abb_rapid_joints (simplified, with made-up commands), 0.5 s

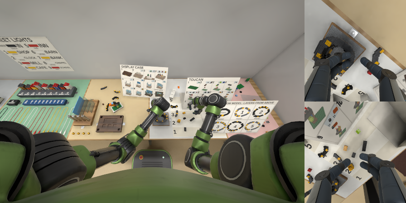R joints 25 -1 118 38 -99 122, 450 -321 134, 1 0 -100, -71 -71 0, 21, tips 0 -20 145, 12 19 146, -12 18 147. L joints -40 10 94 -36 -91 -111, 469 -32 63, -3 -2 -100, 84 55 -4, 22, tips 0 21 145, 12 -18 145, -12 -18 145. Torso joints 665. Base. Head 0 59. Camera 95 -1 855, 52 0 -86, 0 -100 0
T_ROB_R: MoveAbsJ [24.9,-0.8,118.4,37.7,-98.9,122.4], v10, fine, tool0;
T_ROB_R: g_MoveTo 21.0;
T_ROB_R: Set_thumb [0.0,-19.7,145.5];
T_ROB_R: Set_index [11.5,18.5,146.4];
T_ROB_R: Set_middle [-11.5,18.3,146.7];
T_ROB_L: MoveAbsJ [-40.2,9.8,93.9,-36.0,-90.9,-111.2], v10, fine, tool0;
T_ROB_L: g_MoveTo 22.4;
T_ROB_L: Set_thumb [0.0,21.1,145.3];
T_ROB_L: Set_index [11.5,-18.4,144.8];
T_ROB_L: Set_middle [-11.5,-18.4,144.7];
Set_torso [664.8];
Set_base [0.0,0.0,0.0];
Set_head [0.0,59.0];

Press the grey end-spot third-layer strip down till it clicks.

T_ROB_R: MoveAbsJ [24.9,-0.7,118.5,37.7,-99.2,122.6], v10, fine, tool0;
T_ROB_R: g_MoveTo 21.2;
T_ROB_R: Set_thumb [0.0,-19.7,145.4];
T_ROB_R: Set_index [11.5,18.6,146.4];
T_ROB_R: Set_middle [-11.5,18.4,146.7];
T_ROB_L: MoveAbsJ [-40.6,9.7,94.9,-36.7,-92.0,-111.4], v10, fine, tool0;
T_ROB_L: g_MoveTo 24.7;
T_ROB_L: Set_thumb [0.0,21.6,145.4];
T_ROB_L: Set_index [11.5,-20.8,147.6];
T_ROB_L: Set_middle [-11.5,-21.4,148.0];
Set_torso [663.4];
Set_base [0.1,0.0,0.0];
